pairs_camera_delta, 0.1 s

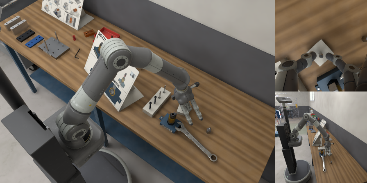R 275 78 1391, 25 53 81, 38 72 -58, 25, tips 0 -25 176, 30 125 157, 0 23 178, -30 123 159. Base. Camera 1237, 1 -58 -81

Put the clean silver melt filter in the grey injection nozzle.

position x=+0 y=+0 z=+1 rotation rx=+0.0 ry=-0.1 rz=-0.1 grip=-9 thumb thumb_x=+0 thumb_y=+3 thumb_z=+0 index index_x=+0 index_y=+0 index_z=+0 middle middle_x=+0 middle_y=-4 middle_z=+0 ring ring_x=+0 ring_y=+2 ring_z=-2 | base forward=+0 left=+0 turn_left=+0.0
